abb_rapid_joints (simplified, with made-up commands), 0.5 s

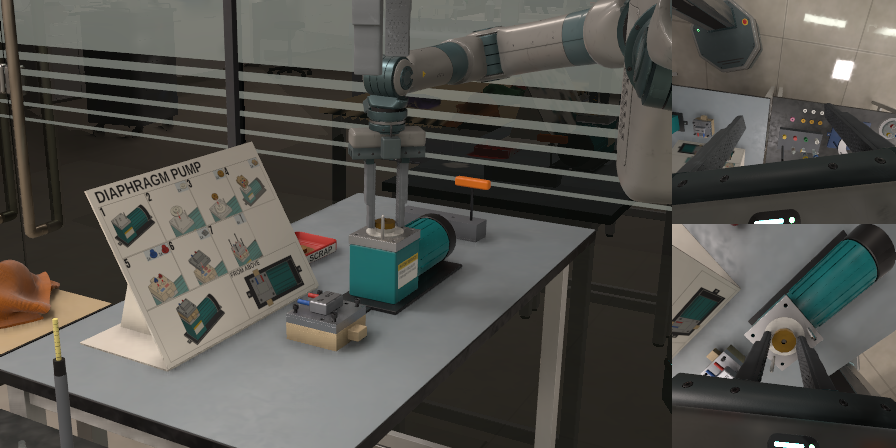R joints 72 49 -82 120 -104 90 137, 511 -239 149, 0 0 -100, -92 -39 0, 42. L joints 8 123 14 115 129 -95 28, 377 461 532, 0 0 -100, 0 100 0, 128. Torso joints 789. Base. Camera 198 1347 640, 24 -93 -30, -97 -25 0
T_ROB_R: MoveAbsJ [71.7,49.4,-82.2,119.8,-103.7,90.4,136.5], v10, fine, tool0;
T_ROB_R: g_MoveTo 41.6;
T_ROB_L: MoveAbsJ [8.3,122.7,13.9,114.9,129.1,-94.7,28.3], v10, fine, tool0;
T_ROB_L: g_MoveTo 128.0;
Set_torso [789.2];
Set_base [0.0,0.0,0.0];

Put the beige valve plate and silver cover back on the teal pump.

T_ROB_R: MoveAbsJ [74.0,49.4,-80.8,120.6,-100.7,92.6,137.2], v20, fine, tool0;
T_ROB_R: g_MoveTo 44.1;
Set_base [-0.1,0.1,0.0];
